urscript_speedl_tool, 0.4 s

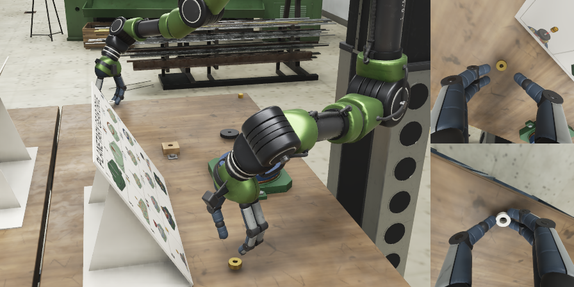R -352 601 1713, 0 100 0, 76 0 65, 19, tips 0 -18 146, 12 17 146, -12 17 147. L 38 557 829, 0 100 0, -72 0 69, 40, tips 0 29 145, 12 -28 147, -12 -28 147. Base. Camera 622, 0 41 91, 100 0 0

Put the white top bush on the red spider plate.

speedl(in_tool([-0.019, -0.004, -0.051, 0.00, 0.00, -0.04]), a=5) # right
rq_move(250) # right
set_thumb([0.000, 0.007, -0.004]) # right
set_index([0.000, -0.007, -0.002]) # right
set_middle([0.000, -0.008, -0.003]) # right
speedl(in_tool([0.000, 0.000, 0.000, 0.00, 0.00, 0.00]), a=5) # left
rq_move(175) # left
set_thumb([0.000, 0.000, 0.000]) # left
set_index([0.000, 0.000, 0.000]) # left
set_middle([0.000, 0.000, 0.000]) # left
set_base([0.000, 0.000, 0.000])
